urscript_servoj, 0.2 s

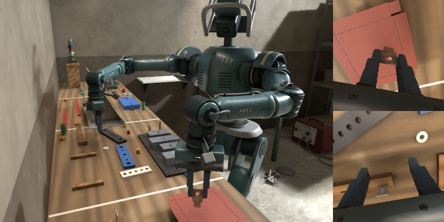R joints 86 52 -90 84 -92 87 -125, 518 -321 942, -1 -1 -100, 39 92 -1, 61. L joints 84 34 -78 51 81 -94 53, 609 319 968, -1 0 -100, 59 -81 -1, 25. Torso joints 408. Base. Camera 1041 649 1344, -67 -68 -30, -72 70 1
servoj([1.5052, 0.9104, -1.5782, 1.4715, -1.6105, 1.5175, -2.1788]) # right
rq_move(115) # right
servoj([1.4703, 0.5864, -1.3639, 0.8862, 1.4104, -1.6426, 0.9176]) # left
rq_move(197) # left
set_torso([0.408])
set_base([0.000, 0.000, 0.0000])

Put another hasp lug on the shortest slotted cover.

servoj([1.5001, 0.9246, -1.5696, 1.3070, -1.6105, 1.5167, -2.3580]) # right
rq_move(254) # left
set_base([0.000, 0.000, -0.0002])
